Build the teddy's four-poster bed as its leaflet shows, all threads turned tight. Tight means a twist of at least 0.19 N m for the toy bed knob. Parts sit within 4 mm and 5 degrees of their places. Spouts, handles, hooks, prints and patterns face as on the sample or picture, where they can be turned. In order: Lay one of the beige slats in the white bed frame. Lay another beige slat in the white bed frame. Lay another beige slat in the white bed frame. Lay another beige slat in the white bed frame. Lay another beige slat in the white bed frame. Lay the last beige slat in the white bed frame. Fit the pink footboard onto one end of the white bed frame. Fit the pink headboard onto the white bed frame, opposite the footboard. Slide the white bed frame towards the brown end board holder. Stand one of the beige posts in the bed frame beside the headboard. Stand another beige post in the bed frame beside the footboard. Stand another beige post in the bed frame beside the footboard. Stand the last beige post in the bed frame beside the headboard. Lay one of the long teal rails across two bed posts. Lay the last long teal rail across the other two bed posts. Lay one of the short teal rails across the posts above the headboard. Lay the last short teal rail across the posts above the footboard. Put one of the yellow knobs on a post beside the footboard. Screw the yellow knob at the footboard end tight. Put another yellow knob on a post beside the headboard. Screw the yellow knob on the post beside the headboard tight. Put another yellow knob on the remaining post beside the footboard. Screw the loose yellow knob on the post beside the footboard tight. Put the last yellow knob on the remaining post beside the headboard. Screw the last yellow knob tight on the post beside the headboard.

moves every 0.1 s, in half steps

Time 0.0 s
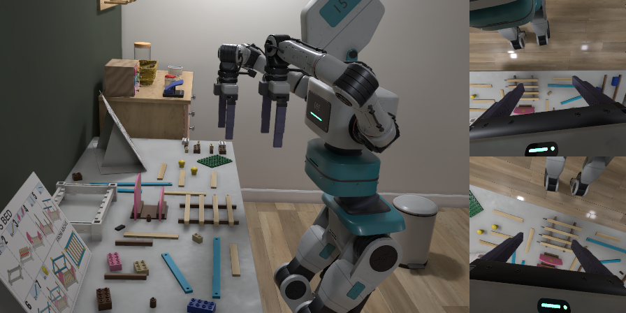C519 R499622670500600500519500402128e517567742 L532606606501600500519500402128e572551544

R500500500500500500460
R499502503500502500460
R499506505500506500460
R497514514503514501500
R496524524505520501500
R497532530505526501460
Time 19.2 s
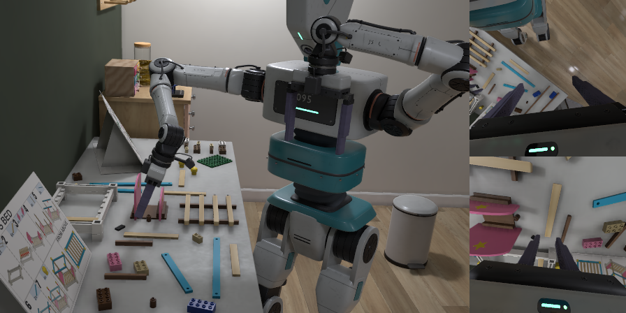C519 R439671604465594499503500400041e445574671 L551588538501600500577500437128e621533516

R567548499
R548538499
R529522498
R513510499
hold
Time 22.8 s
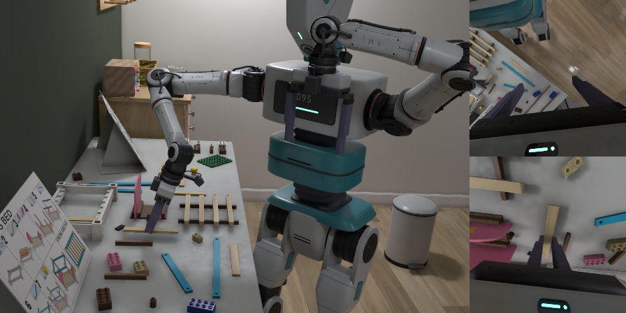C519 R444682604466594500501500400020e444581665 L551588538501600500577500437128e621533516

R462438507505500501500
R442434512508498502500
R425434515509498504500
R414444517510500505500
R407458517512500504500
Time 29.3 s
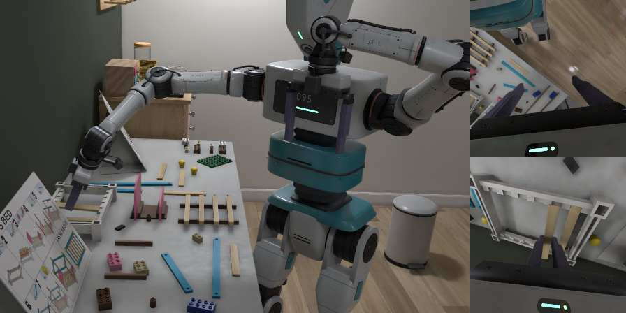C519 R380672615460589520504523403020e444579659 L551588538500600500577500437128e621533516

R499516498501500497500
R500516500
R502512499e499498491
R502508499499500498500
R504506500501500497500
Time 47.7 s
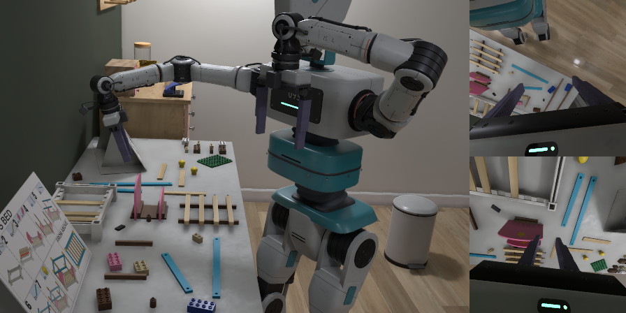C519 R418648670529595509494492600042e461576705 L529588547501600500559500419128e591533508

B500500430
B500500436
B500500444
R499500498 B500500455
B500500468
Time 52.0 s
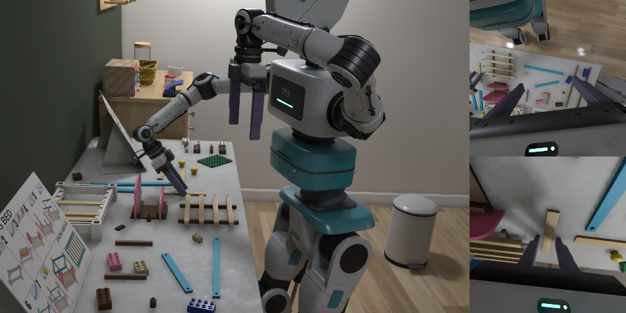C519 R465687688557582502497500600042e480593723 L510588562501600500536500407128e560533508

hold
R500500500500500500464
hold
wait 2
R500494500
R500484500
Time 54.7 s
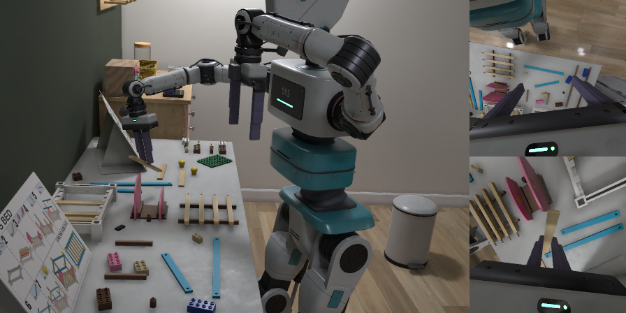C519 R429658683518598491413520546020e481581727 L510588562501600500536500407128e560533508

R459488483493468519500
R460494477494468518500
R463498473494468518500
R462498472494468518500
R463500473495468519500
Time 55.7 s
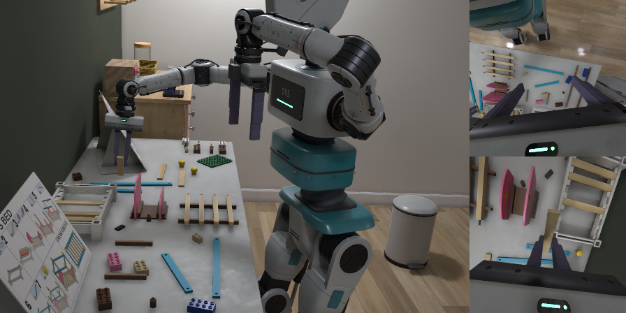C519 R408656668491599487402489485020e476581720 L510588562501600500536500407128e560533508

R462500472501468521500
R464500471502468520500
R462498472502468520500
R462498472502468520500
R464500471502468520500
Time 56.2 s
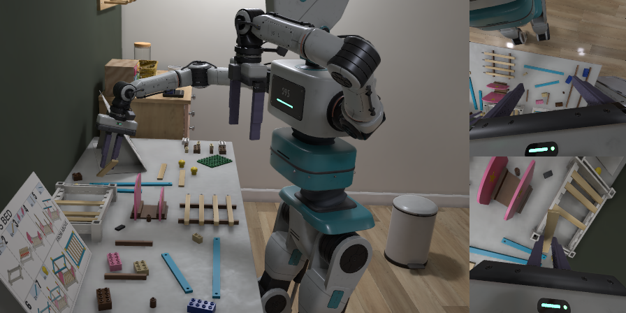C519 R398656660478596484414473456020e474582716 L510588562501600500536500407128e560533508

R469502468502468520500
R472506465505470520500
R475508463506470522500
R481510460508470521500
R483512461510470520500
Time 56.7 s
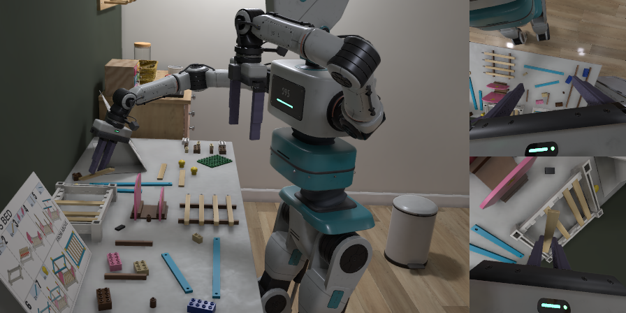C519 R391658650465592481437462432020e472584711 L510588562501600500536500407128e560533508

R483512461512472521500
R482512462515472521500
R482512462515472521500
R482512462513472522500
R483512461512472521500
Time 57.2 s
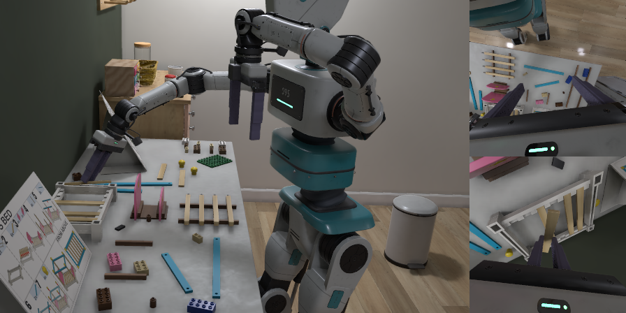C519 R387662640452586482466463414020e470586705 L510588562501600500536500407128e560533508

R483512461514472519500
R482512459515472521500
R482510459513472522500
R483512461512474521500
R485516464511476519500
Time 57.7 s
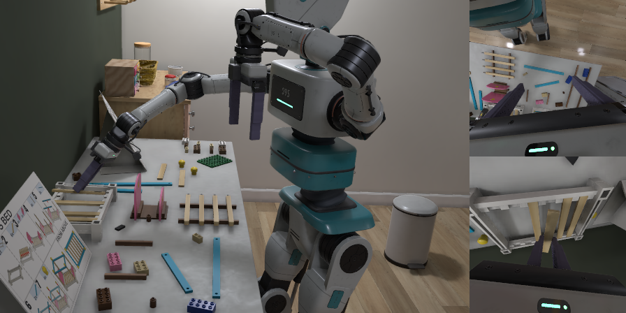C519 R382665629441578479496471404020e468588698 L510588562501600500536500407128e560533508

R489522474509482515500
R493526481506486510500
R495522491503492505500
R498516497
R500508500
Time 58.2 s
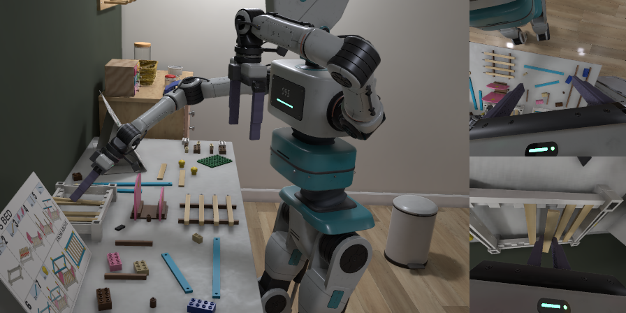C519 R381670625438575476507475403020e468592694 L510588562501600500536500407128e560533508

hold
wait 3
R500502500
R500504500
R502510499
R502512499
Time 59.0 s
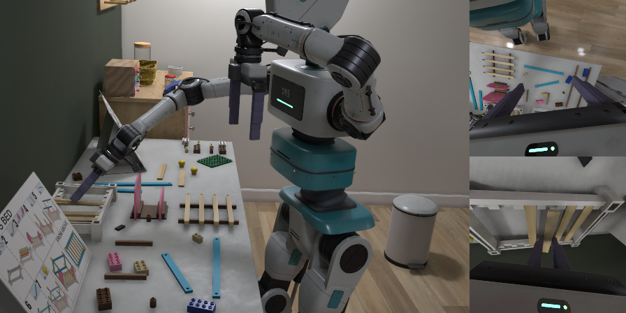C519 R381671625438575477507475403020e468593694 L510588562501600500536500407128e560533508

R502514499
R503512498
R504510500
R504506500499498498500
R503506501500500496500
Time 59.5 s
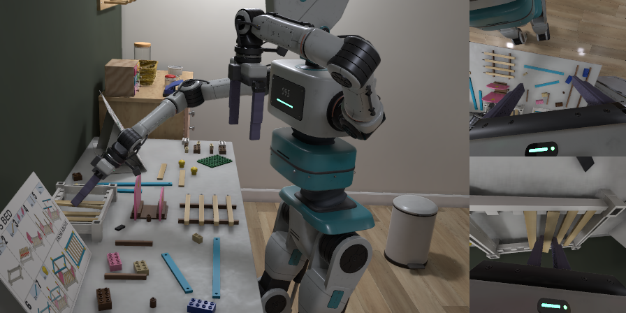C519 R381674625439575476507475403020e468594694 L510588562501600500536500407128e560533508

R500506500500500493500
R499506498500500493500
R499504498500500493500
R498502501
R499500503
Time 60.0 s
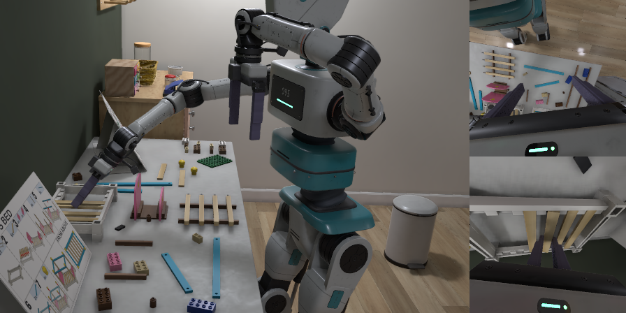C519 R381676625444579476505475403020e468594691 L510588562501600500536500407128e560533508

R499500503504500500500
R499500503510500501500
R498502501514500501500
R500502500519500500500
R500502500522500501500
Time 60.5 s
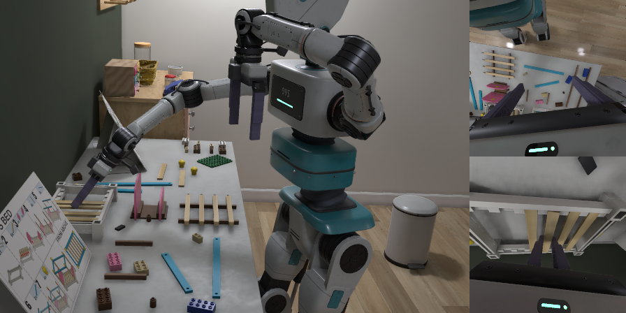C519 R381676625443581483506483402020e467593687 L510588562501600500536500407128e560533508

R500504500520500502500
R500504500517500501500
R500502500514500501500
hold
hold
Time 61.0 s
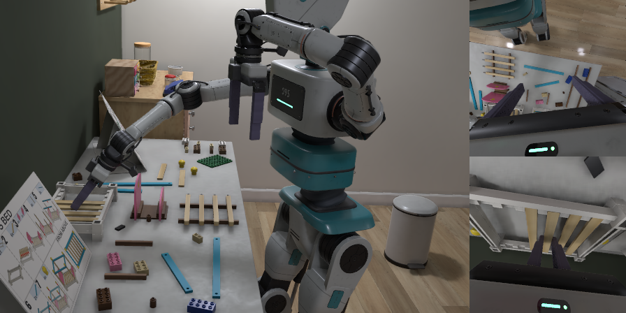C519 R381677625443582496506499400020e467593680 L510588562501600500536500407128e560533508

R500500500
hold
R500500500500500500510
hold
hold
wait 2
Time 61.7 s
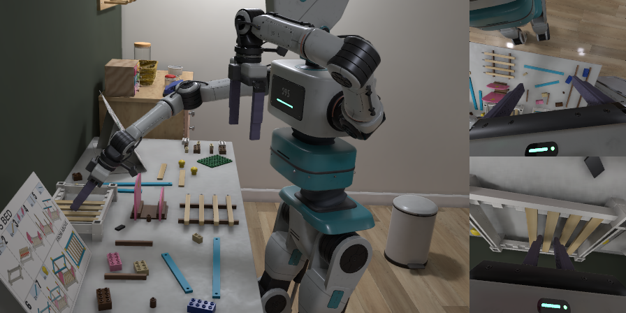C519 R381677625443582496506499400030e466593680 L510588562501600500536500407128e560533508

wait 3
R504496500
R510488501
R519476505500502500500
R527466514499506498511
R533464531498512497500
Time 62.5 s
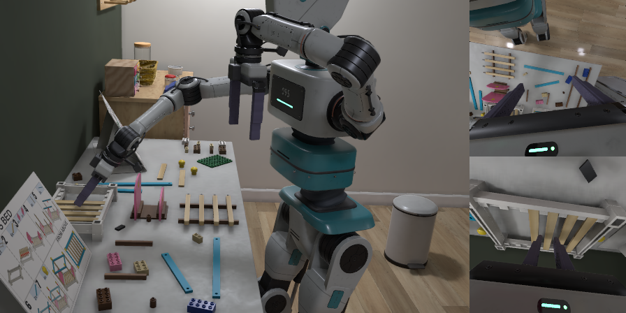C519 R385672627443582497504499400030e466589685 L510588562501600500536500407128e560533508

R536470548499518494500e500468547
R539478568498526492500
R540484581497534490500
R540490588498536489500
R540490588498536489500
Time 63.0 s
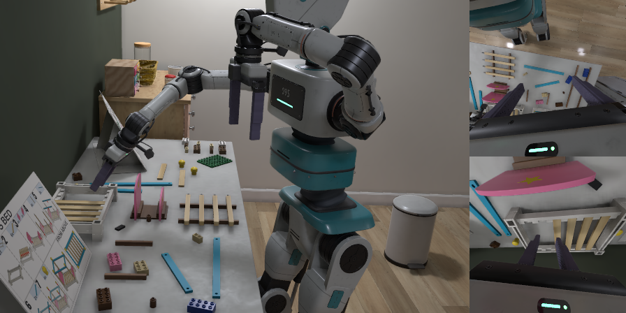C519 R396666645449586508478497402041e468583699 L510588562501600500536500407128e560533508

R540492588497536490500
R540492588497536490500
R540496588499536491500
R538498589500536493500
R541500590501538495500
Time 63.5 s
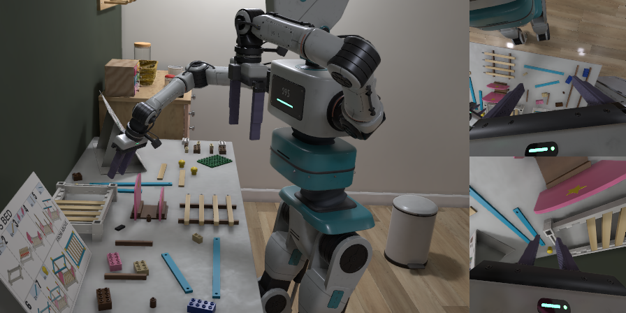C519 R405665667460589520450497414041e473581714 L510588562501600500536500407128e560533508

R541500590502538496500
R541502590502536496500
R541502590505536497500
R541502587505538497500
R541504587504538500500
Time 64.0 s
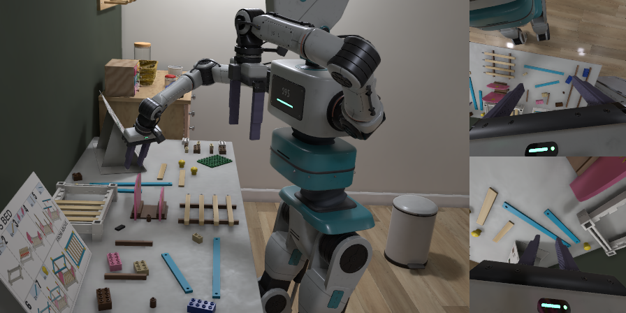C519 R417665694473589536421501439041e480580725 L510588562501600500536500407128e560533508

R538512587505536501500
R538518587507536500500
R537526585508536502500
R538532582511536503500e514502515
R538534582511536503500
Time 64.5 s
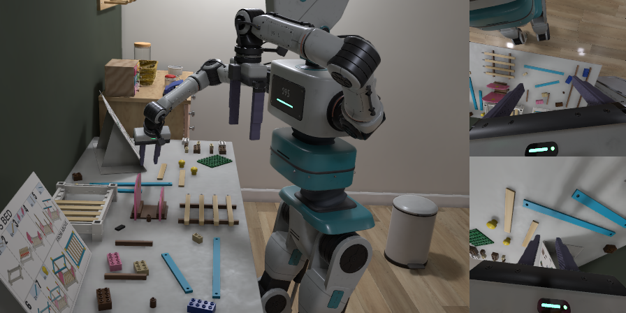C519 R427669715485587547406502466041e486582733 L510588562501600500536500407128e560533508

R537532580509534504500
R533530574508532505500
R528526562507528503500
R521518543505520501500
R513510525504510502500
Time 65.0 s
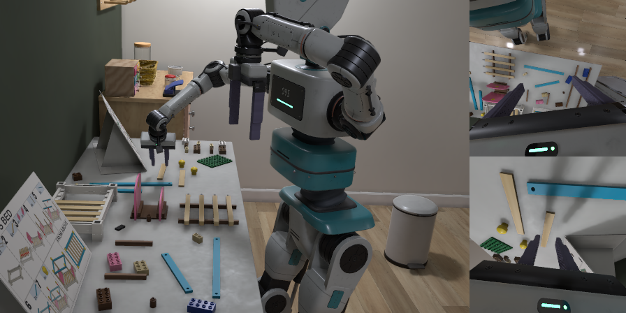C519 R436677735498583556400500495041e489584736 L510588562501600500536500407128e560533508

R506504510503504501500
R502502503
hold
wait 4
R499500498
hold
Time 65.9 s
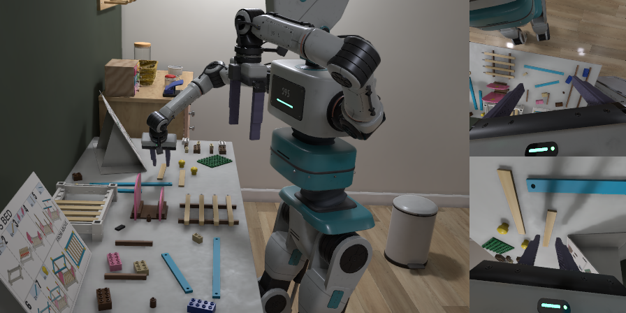C519 R437678737499582558400500498041e489584736 L510588562501600500536500407128e560533508

hold
hold
R499504503
R499508505
R500516512
R500524516
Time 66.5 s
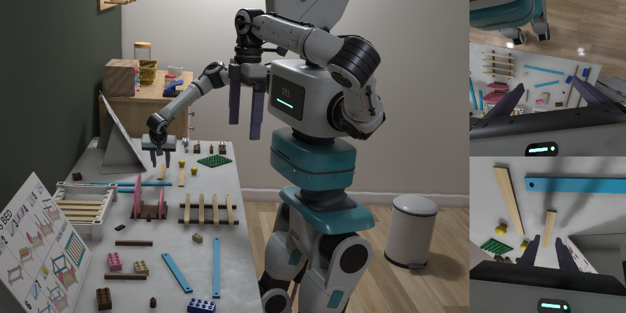C519 R437681738499582558400500498041e489585735 L510588562501600500536500407128e560533508

R500526519
R499524517
R500520516
R501516513
R501512509
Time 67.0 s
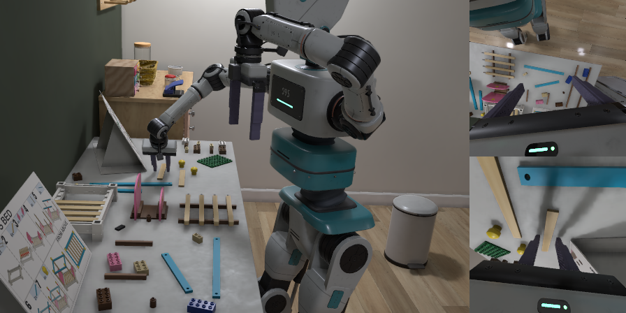C519 R437687742499582558400500498041e489586735 L510588562501600500536500407128e560533508

R500508504
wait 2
R500500500500500500460
R500500500500500500460
R500500500500500500460
hold
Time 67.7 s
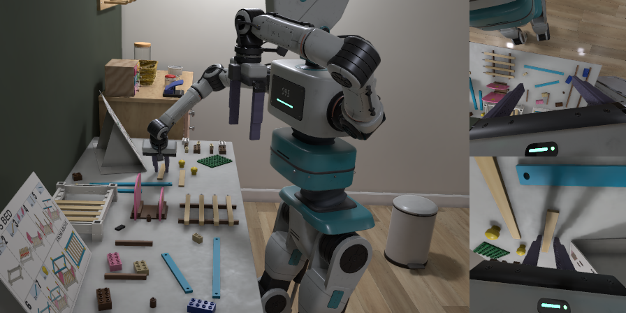C519 R437687743499582558400500498022e489587735 L510588562501600500536500407128e560533508

R500500500500500500469
hold
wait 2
R500494500
R500484500
R499470498
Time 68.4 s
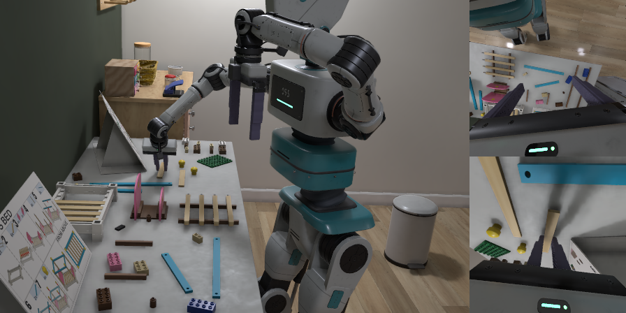C519 R437685743499582558400500498020e489586735 L510588562501600500536500407128e560533508

R497460495500498500500
R489450486499492498500
R483446475498484497500
R473446460498476497500
R465448451498468497500
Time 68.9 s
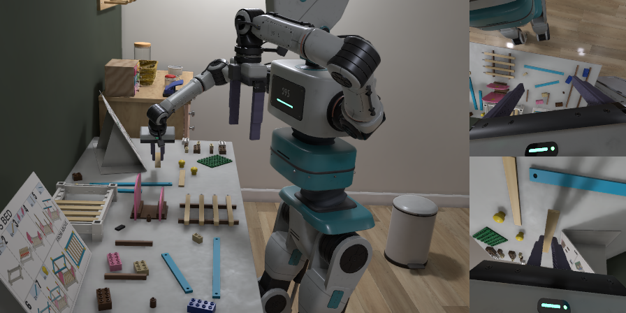C519 R432671736492583555401502484020e492582738 L510588562501600500536500407128e560533508

R461450444498464497500
R460450442497464495500
R459450441497464495500
R458454439497464495500e482482485
R457462437498464497500
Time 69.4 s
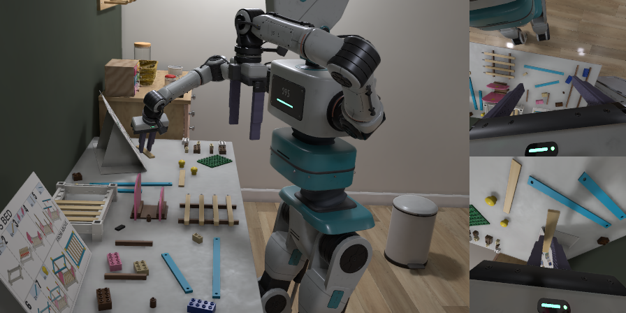C519 R421658720478585548413505451020e489578736 L510588562501600500536500407128e560533508

R457472433501464497500
R456484431501464497500
R452492429502464499500
R451498427503464501500
R451500427504462500500
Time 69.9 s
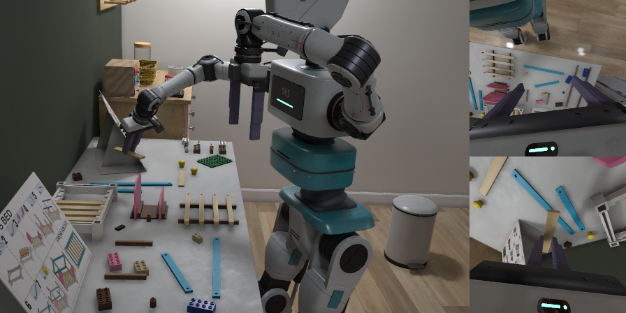C519 R410655702465584541432507427020e482577728 L510588562501600500536500407128e560533508

R451500427504462500500
R451500427505464501500
R451502427507464503500
R453506426507464503500
R454514427508464505500
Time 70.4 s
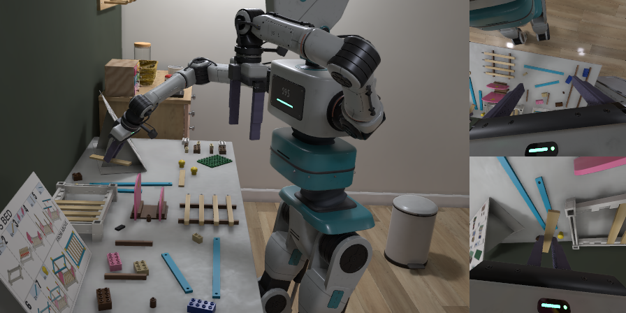C519 R395656680451582531464513408020e474578717 L510588562501600500536500407128e560533508

R455520429509464504500
R454526432510466505500e480506451
R454528432510466505500e481510449
R457528433510466505500
R463532438508470505500
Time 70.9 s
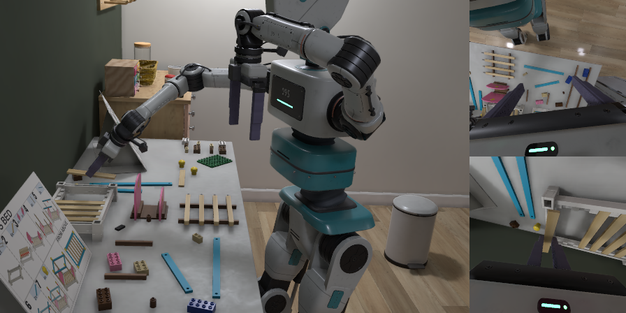C519 R383663662440577521494521403020e468582702 L510588562501600500536500407128e560533508

R471532452505476504500
R480532468505482504500
R490526483
R496518493
hold
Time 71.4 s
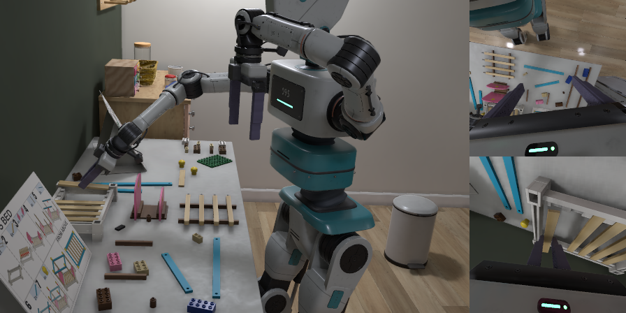C519 R379670655436575516503524403020e467587695 L510588562501600500536500407128e560533508

hold
hold
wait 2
R498502501500498500500
R498506501
R501512502
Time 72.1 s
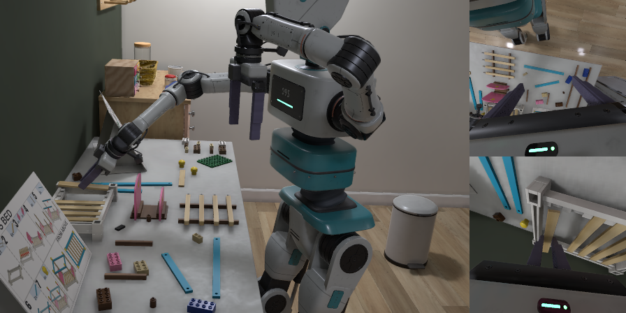C519 R379671656436575516504524403020e467587696 L510588562501600500536500407128e560533508

R503514501
R502514499
R502512499
R503508501499500498500
R503506501
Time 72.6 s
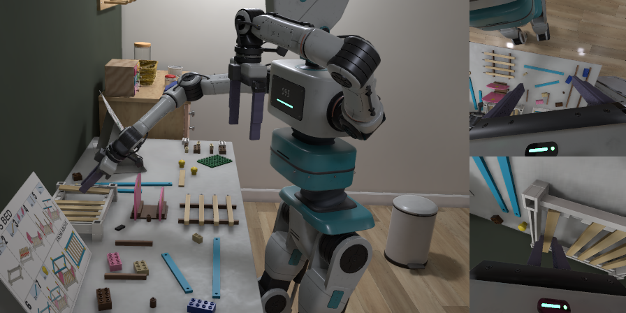C519 R380674656436575516504524403020e467589695 L510588562501600500536500407128e560533508

R503504501500500496500
R500506500500500493500
R500506500501500490500
R499506498500500493500
R499502498500500496500
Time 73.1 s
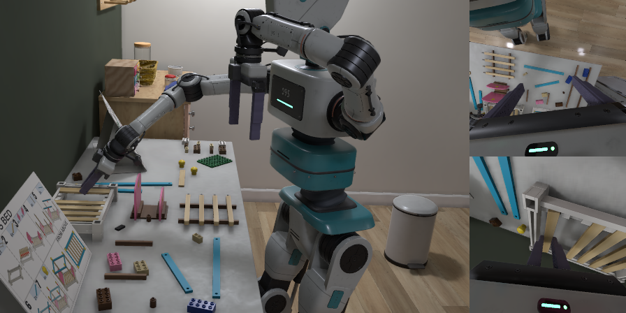C519 R380676656441579516506524403020e467589693 L510588562501600500536500407128e560533508

hold
R499500498496500500500
R499500498491500501500
R502502499486500499500
R502504499483500499500
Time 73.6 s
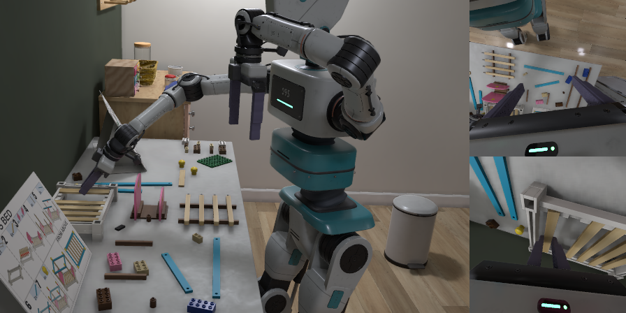C519 R380676655442581511506517402020e467589696 L510588562501600500536500407128e560533508

R500504500480500498500
R500504500478500499500
R499504503481500500500
R501504502487500498500
R500500500493500500500
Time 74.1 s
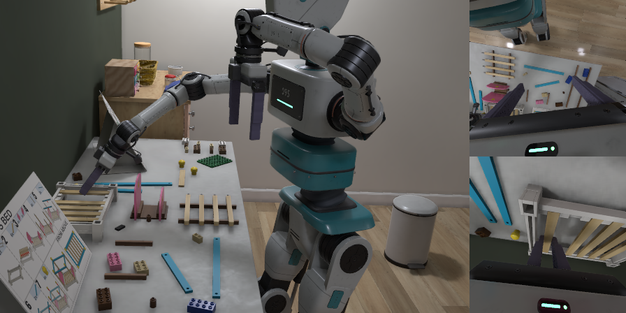C519 R380677656443582497506500400020e469590703 L510588562501600500536500407128e560533508

R500500500
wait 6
R500500500
hold
hold
R500502500500500500510
hold
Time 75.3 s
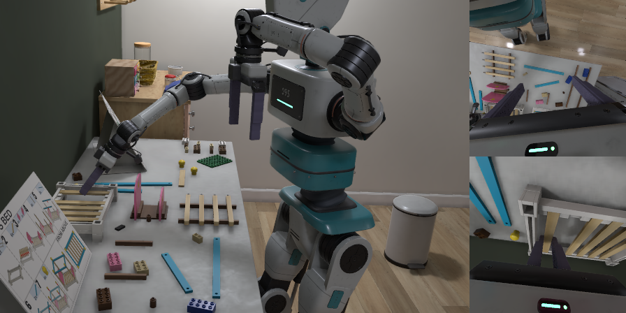C519 R380677656442582496506499400020e470590703 L510588562501600500536500407128e560533508

R500500500
hold
hold
hold
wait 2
R505494501
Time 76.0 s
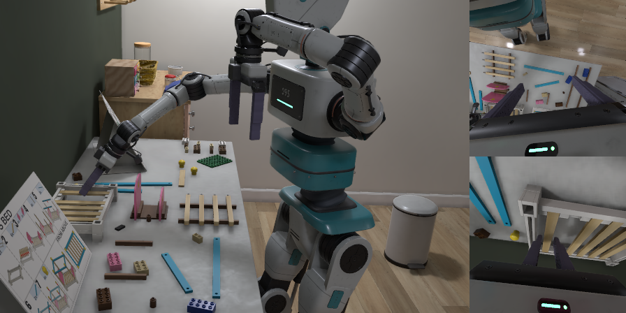C519 R380677656442582496506499400030e470590703 L510588562501600500536500407128e560533508

R510486501
R519476505502502499500
R529468508501504497511
R539466518498510497500
R547470528497518495500
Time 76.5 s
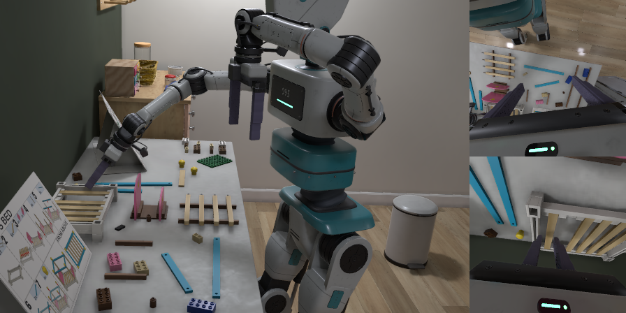C519 R385671657443582497503499400030e472586710 L510588562501600500536500407128e560533508

R553478541498526492500
R555484548498532492500
R557488552497534490500
R559488551498534489500
R560490553498536489500
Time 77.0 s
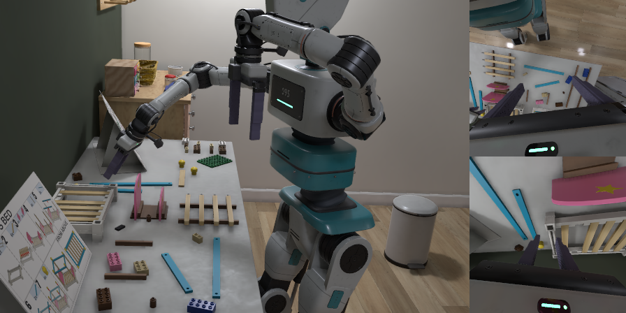C519 R400666669450586509477497403041e476582720 L510588562501600500536500407128e560533508

R560494553498536492500
R558498554499536494500
R558498554500536493500e517490525
R559500555501536495500e515488521
R561500554501536495500e519494524
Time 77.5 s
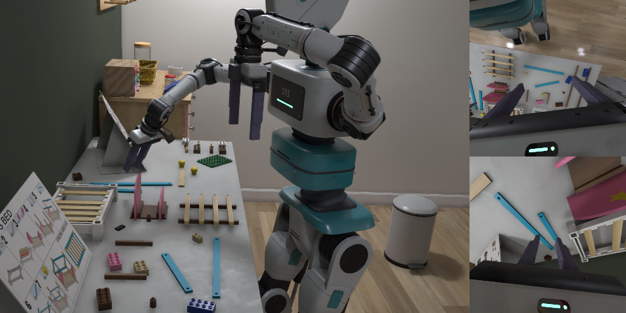C519 R417664685462589525443498418041e482580728 L510588562501600500536500407128e560533508

R560500553502536496500
R560500553503536498500
R560504553503536498500
R559506551504536500500
R557512552507536500500
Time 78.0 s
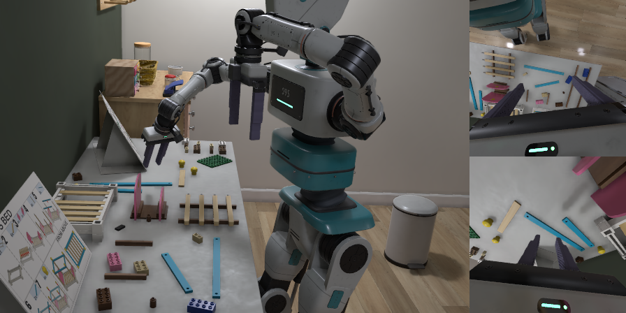C519 R434665699474589538419501442041e488580735 L510588562501600500536500407128e560533508

R556520550507536500500
R555526548508536502500
R555532548509536504500
R554534547509534504500
R553534545508534502500
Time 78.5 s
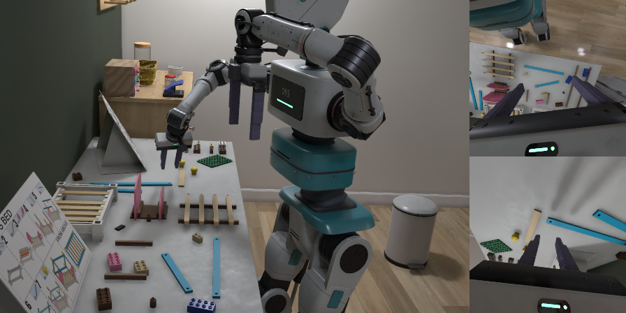C519 R449672713486585551404501472041e491583738 L510588562501600500536500407128e560533508

R549530543507532503500
R542524538507526503500
R529516525505518501500
R517510513503512501500
R508506505
